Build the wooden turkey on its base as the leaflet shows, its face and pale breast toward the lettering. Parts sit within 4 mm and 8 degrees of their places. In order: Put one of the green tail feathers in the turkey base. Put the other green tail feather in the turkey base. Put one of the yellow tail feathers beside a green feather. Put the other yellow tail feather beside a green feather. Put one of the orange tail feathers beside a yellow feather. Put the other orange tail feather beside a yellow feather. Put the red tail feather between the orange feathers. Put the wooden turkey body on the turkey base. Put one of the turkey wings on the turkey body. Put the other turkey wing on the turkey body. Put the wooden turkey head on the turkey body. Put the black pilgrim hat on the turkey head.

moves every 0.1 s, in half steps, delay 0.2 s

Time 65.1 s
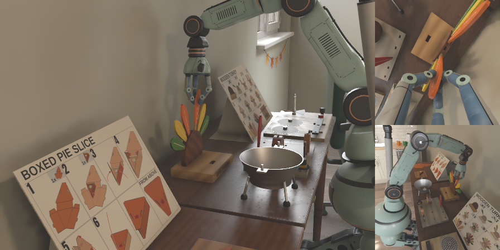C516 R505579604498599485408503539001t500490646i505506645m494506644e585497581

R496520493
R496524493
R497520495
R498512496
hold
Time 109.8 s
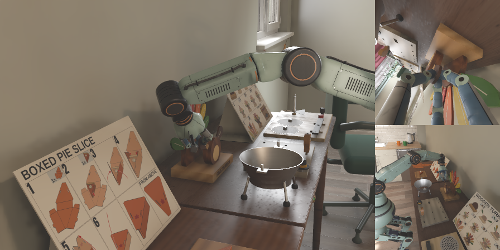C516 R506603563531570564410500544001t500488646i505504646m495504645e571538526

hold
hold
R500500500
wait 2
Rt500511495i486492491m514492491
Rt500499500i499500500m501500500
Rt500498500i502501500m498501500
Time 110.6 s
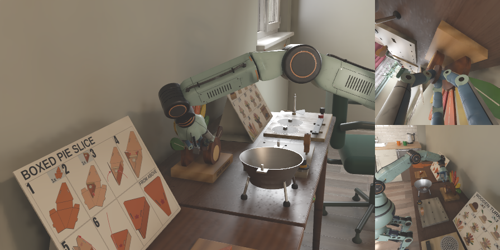C516 R507605565531570564410500544001t500488646i505504646m495504645e571537527

Rt500496500i503502500m497502500
Rt500494500i508504500m492504500
Rt500493500
Rt500497500i507503500m493503501
Rt500501500
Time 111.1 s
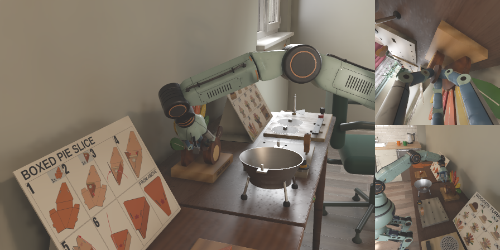C516 R507605565531570564410500544013t500482646i511507646m490507646e571537527

Ri502501500
hold
Rm499500500
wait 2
R495484487t500488500i511506500m489506500
R493466472t500482500i516510500m484509500
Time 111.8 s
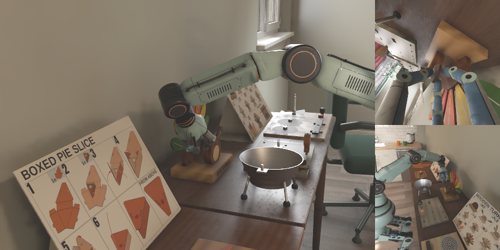C516 R507605565531570564410500544021t500481646i516509646m484509646e571537527

R514448467499500498500
R543438474495500496500
R569450505487500493500i504502500
R587468539479498491500m498501500
R594484558475498488500
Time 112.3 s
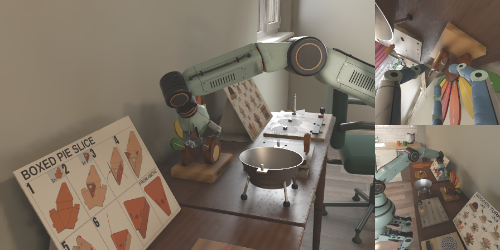C516 R512593559532572562410503544056t500464646i531518646m469518646e578524527

R594492562474500489500
R595498560470502491500
R595500557471502493500
R599498555470502496500
R600498552470502499500
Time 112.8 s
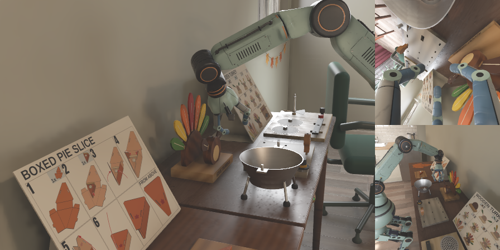C516 R539590574538582544411520540058t500463646i532518646m468518646e597504539

R601496551468502504500
R600494552467504507500
R602494553467504511500
R600496552471502518500
R600502552475502525500
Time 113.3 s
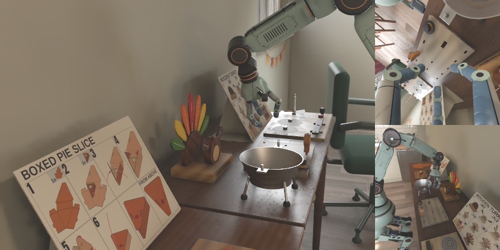C516 R566590587535592517410528534058t500463646i532518646m468518646e617492545

R601510551480504529500
R598522549490506531500
R593532545497508531500
R572540531501506522500
R545546519504504511500
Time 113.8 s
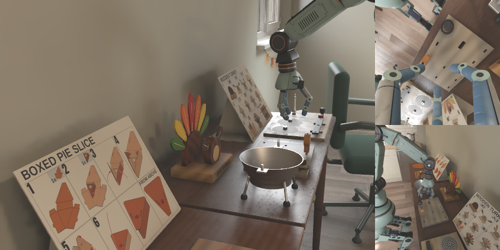C516 R593593601509600498406509534058t500463646i532518646m468518646e634486542

R520542507505502504500
R505532502
R500518500500500500500
hold
hold
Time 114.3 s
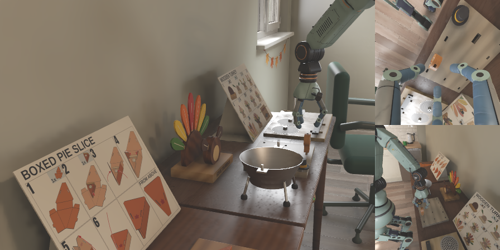C516 R602603604500600500407500537058t500463646i532518646m468518646e634486545

hold
hold
R499514498t500511500i490494500m510494500
R500530496
R499540498t500512500i490494500m510494500
R500542500t500512500i490494500m511494500
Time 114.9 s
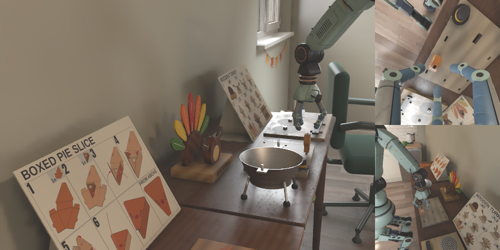C516 R601606604500600500407500537049t500468647i528516647m472516647e633487546

R500532500t500512500i490494500m511494500
R500522500t500506500i494497500m506497500
Rt500507495i491494494m509493494
Rt500516490i484487487m516487487
R500502500t500522486i478483482m522483482
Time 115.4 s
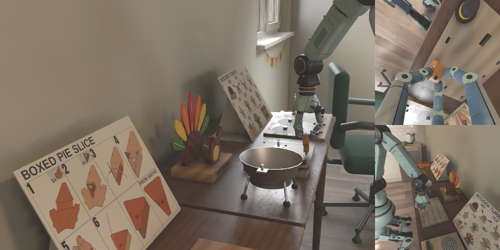C516 R601614604500600500407500537024t500479648i516512647m484512647e630489551

Rt500522488i482486486m519486486
Rt500525487i487486490m513486490
Rt500524488i489486492m511486492
R498496501m510485492
R500478500
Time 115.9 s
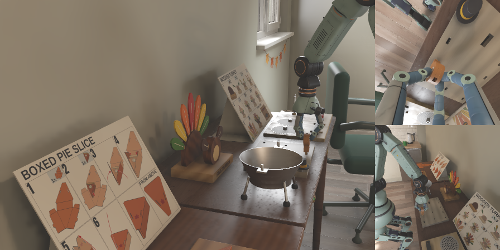C516 R602614604500600500407500537013t500479646i507509641m494509641e629489551

R496456500t500525487i490484490m510484490
R479434503
R458424503
R436430492i491484491m509484491
R420440480497500499500
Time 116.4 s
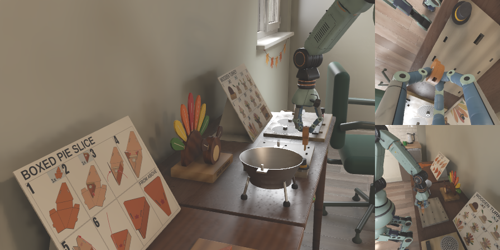C516 R598603604500600500407500537012t500479646i506509642m494509642e633486544

R411446471i492483491m508483491
R407452469
R405458468
R401464470498502501500t500526486i493483492m507483492
R400468473
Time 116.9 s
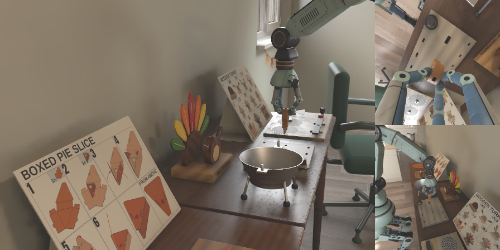C516 R575587598501600500407501537012t500478646i506508642m494508642e630487543

R400470473500502500500
R399470471i494483492m506483492
R399472471499502503500
R400474468499504503500t500527485i495482492m505482492
R402478467501502502500
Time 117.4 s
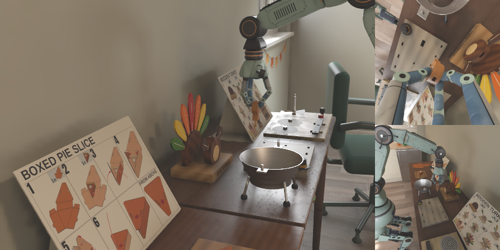C516 R547578590502600500408502539012t500478646i507508642m494508642e617493547

R401486470501502502500i496482493m504482493
R401496474
R418516488501502502500
R439530502i497482493m503482493
R467532507
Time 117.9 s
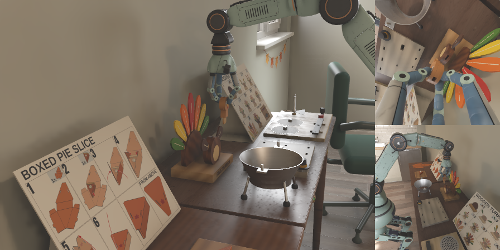C516 R520575582501600500409501541012t500478646i507508642m493508642e598506550

R489528504t500528484i498482493m502482493
R498516501
hold
hold
hold
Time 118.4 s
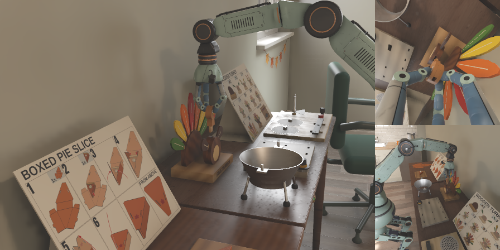C516 R514581583501600501409500541012t500478646i507508642m493508642e594510551

Rt500525487i485487487m515487487
hold
hold
R502508499
R504516500
R504516500
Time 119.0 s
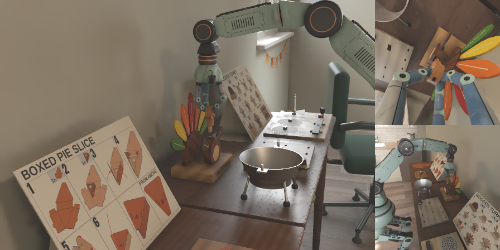C516 R514582583500600501409500541012t500479646i506509641m494509641e594510551

R504512500
R503510501
R499508503
R499510503
R499510503
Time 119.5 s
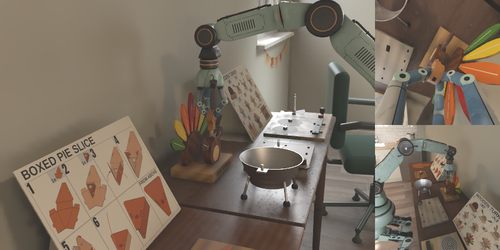C516 R515585583500600501409500541012t500479646i506509641m494509641e595510551

hold
R500508500
hold
hold
hold
R500500500
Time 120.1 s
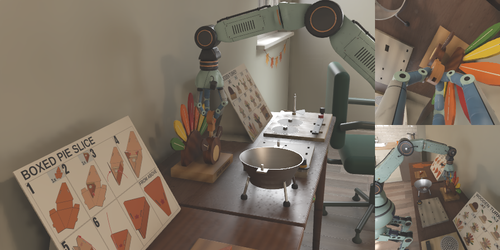C516 R515586584500600501409500541012t500479646i506509641m495509641e594510551

R500492500500500500500i487486489m513486489
R500488500
R500488500i486487488m514487488
hold
Rm514486488
hold
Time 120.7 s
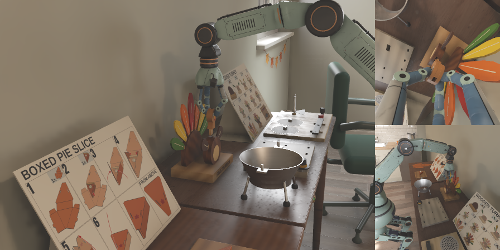C516 R515584584500600501409500541012t500479646i506509641m495509641e595510551

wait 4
R500502500499500498500
R501506497498502496500
R501506497497502495500
R502504499
R499506503499500498500
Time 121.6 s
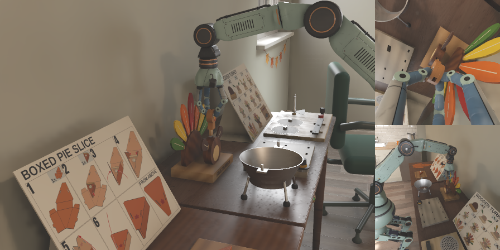C516 R515585583503600499409503542012t500479646i506509641m495509641e594511551

R499508503
R499510503
R501510502
hold
R500502500
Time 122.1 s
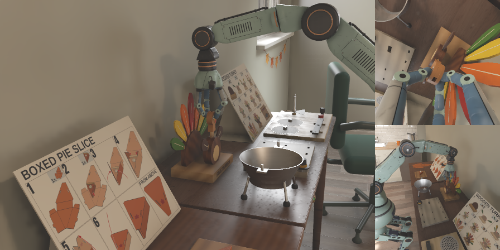C516 R515587584504600499409504542012t500479646i506509641m495509641e593512552

hold
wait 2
R500508500
R500518500
R500520500
R500518500
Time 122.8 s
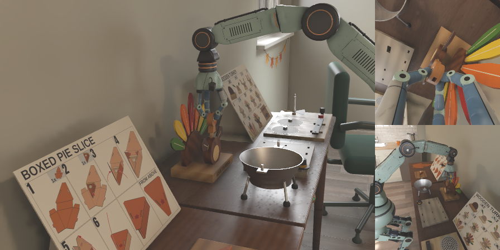C516 R515589584503600499409504542012t500479646i506509641m495509641e593512552

R500510500
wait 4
Rt500513495i493493495m507493495
Rt500501500i499500500m501500500
Rt500498500i502501500m498501500
Rt500496499i503502500m497502500
Rt500492500i510504502m489504502
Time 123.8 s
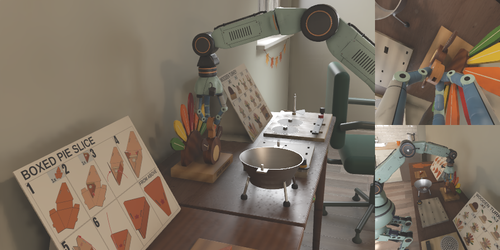C516 R515591584503600499409504542014t500477647i507510642m494510642e592513552

Rt500491500i513504504m486504504
Rt500496500i513503504m486503504
Ri510502503m490502503
Rt500502500
Ri504501501m497501501
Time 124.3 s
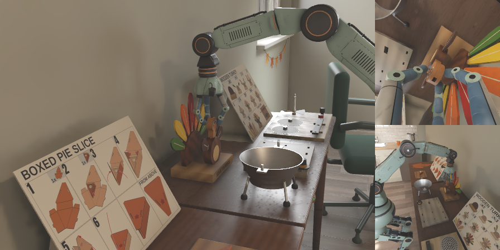C516 R515592584503600499409504542037t500469646i520514645m479514645e592513552

Rm498501500
hold
Ri501500500m499500500
R500488500t500497500i504502500m496502500
R500468500
R519454494t500497500
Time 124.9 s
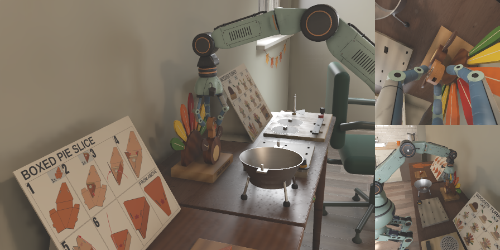C516 R515591584503600499409504542044t500470646i526515646m474515646e592512552

R552452483500498500500
R579464477500492500500
R596484479500484500500
R603504484498478501500
R606518489498472501500
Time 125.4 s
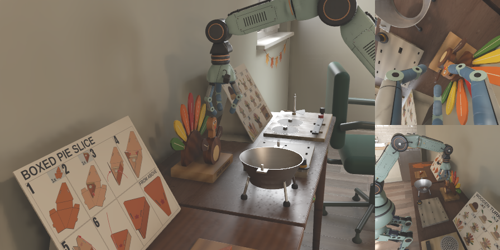C516 R530581580503600499407503536050t500467646i529517647m471517646e607499547

R608522493498466501500
R606522494498464501500
R605524495500466500500
R602530494500470500500
R599540489500474500500
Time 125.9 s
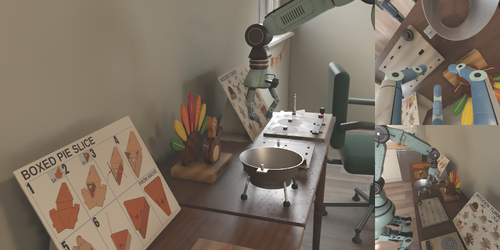C516 R560587577500600499400500506050t500467646i529517647m471517646e629487540

R592550484502480499500
R585558480502486499500
R579564477502488499500
R560566481502492499500
R536564487500496500500
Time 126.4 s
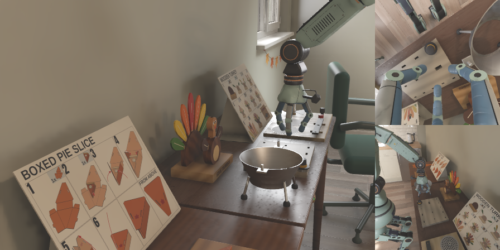C516 R585601572500600500401500488050t500467646i529517647m471517646e640483534

R518556495
R506542499
R500524500
hold
hold
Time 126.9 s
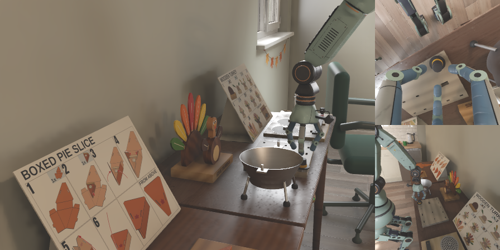C516 R590615571500600500401500486050t500467646i529517647m471517646e635485538

hold
hold
R500500500
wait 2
R500512500t500512500i490494500m510494500
R500526500
R499532498t500512500i490494500m510494500
R499532498t500505500i493496500m508495500
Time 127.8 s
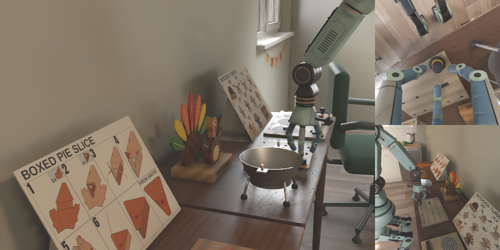C516 R590616571499600500401499486041t500473647i525515647m475515647e633485539

R500526500t500506498i492495497m508495497
R500518500t500504500i496498500m503498500
Rt500505498i493496497m506496497
R500504500t500514494i483490491m517490491
Rt500522488i474484482m527484482
